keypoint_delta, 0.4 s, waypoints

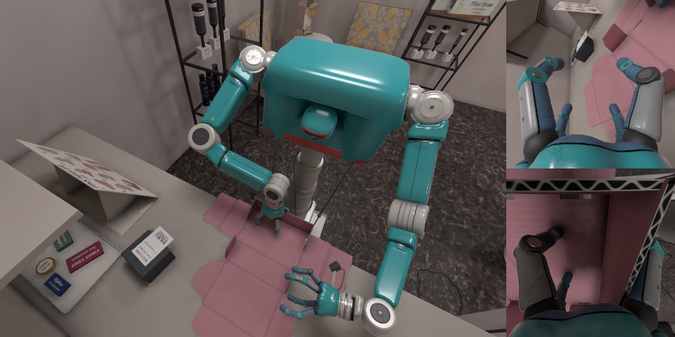R 80 833 403, -1 100 -4, 96 2 28, 96, tips 0 -55 123, 55 0 123, 0 55 123, -53 0 123. L 109 702 137, -90 26 34, 40 20 89, 95, tips 0 54 123, 54 0 123, 0 -54 123, -55 0 123. Base. Camera 1696, 1 79 62, 100 -1 0

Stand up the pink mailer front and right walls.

R498515496504502512496498510t500503500i500500500m500501500r488500500 L483554506470455482504491475t500500500i499500500m500500500r500500500
